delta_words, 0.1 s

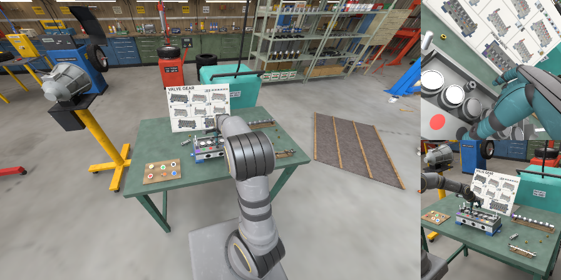R 33 537 571, 0 100 0, -4 0 100, 60, tips 12 -10 103, 13 88 104, 5 37 64. Base. Camera 653, 0 70 72, 100 0 0

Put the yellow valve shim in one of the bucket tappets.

R open 1t500500500i500501500m500500498 B500500500
